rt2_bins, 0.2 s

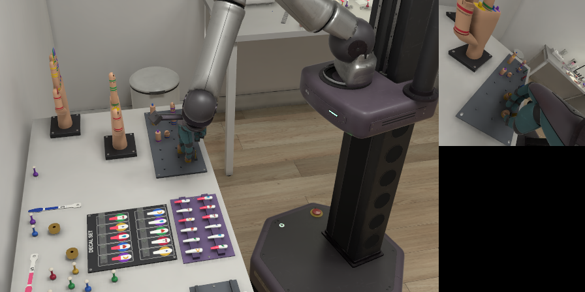R 490 -77 800, 0 0 -100, -24 -97 0, 15, tips 15 32 124, 24 62 125, 6 62 126, -10 40 66, -21 39 59. Base. Camera 922 966 1629, -37 -72 -58, -90 44 1

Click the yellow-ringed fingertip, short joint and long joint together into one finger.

0 128 128 122 128 128 128 214 128 128 128 128 128 128 128 128 128 128 128 128 128 128 128 128 128 128
